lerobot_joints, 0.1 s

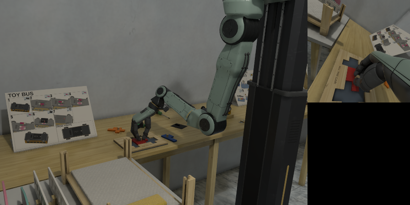R joints 67 8 100 33 -90 -60, 370 -379 33, 0 0 -100, 100 -4 0, 4, tips 20 44 148, 30 67 150, 8 66 149, -13 52 67. Torso joints 640. Base. Camera 654 918 576, -25 -93 -25, -97 25 2
{"j1.pos": 67.0, "j2.pos": 7.6, "j3.pos": 99.9, "j4.pos": 33.0, "j5.pos": -89.9, "j6.pos": -59.8, "grip.pos": 3, "thumb_x.pos": 19.9, "thumb_y.pos": 43.9, "thumb_z.pos": 148.3, "index_x.pos": 30.2, "index_y.pos": 67.5, "index_z.pos": 149.8, "middle_x.pos": 7.9, "middle_y.pos": 66.2, "middle_z.pos": 149.5, "ring_x.pos": -13.4, "ring_y.pos": 51.9, "ring_z.pos": 67.1, "t1.pos": 640.4, "forward.pos": 0.0, "left.pos": 0.0, "turn_left.pos": 0.0}

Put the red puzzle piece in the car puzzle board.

{"j1.pos": 67.1, "j2.pos": 7.6, "j3.pos": 99.9, "j4.pos": 33.0, "j5.pos": -89.9, "j6.pos": -59.8, "grip.pos": 5, "thumb_x.pos": 19.9, "thumb_y.pos": 42.6, "thumb_z.pos": 148.3, "index_x.pos": 30.3, "index_y.pos": 68.7, "index_z.pos": 149.8, "middle_x.pos": 7.9, "middle_y.pos": 67.9, "middle_z.pos": 149.6, "ring_x.pos": -13.5, "ring_y.pos": 52.0, "ring_z.pos": 67.0, "t1.pos": 640.4, "forward.pos": 0.0, "left.pos": 0.0, "turn_left.pos": 0.0}
